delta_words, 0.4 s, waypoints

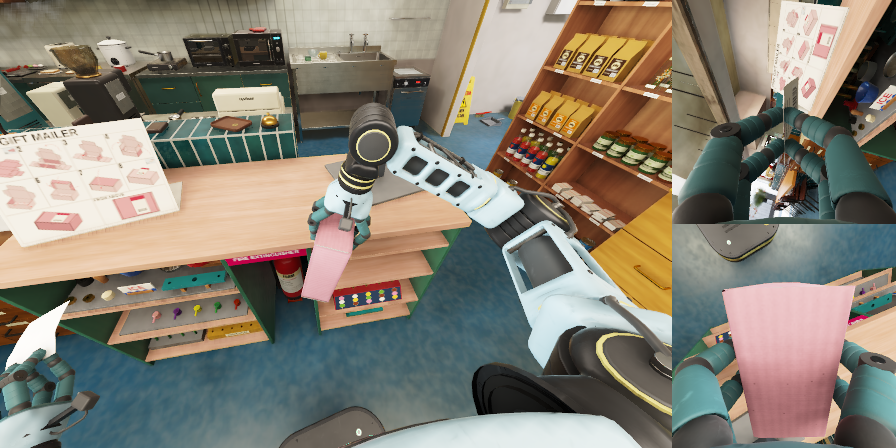R 0 349 319, -23 97 4, -96 -23 14, 63, tips 18 -38 131, 19 42 131, -19 41 131, -19 -37 131. L -513 434 99, -57 -17 80, 7 96 26, 0, tips 19 5 131, 19 -6 130, -19 -5 130, -19 7 130. Base. Head -20 45. Camera 1386, 0 71 71, 100 0 0

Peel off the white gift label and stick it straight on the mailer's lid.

R left 21 up 46 away 42 tipaway 2 cw 19 tipleft 8 close 15t500515498i500471495m500477496r500526494 L right 0 tipaway 0t500492496i500514493m500513492r500486493 B501500500
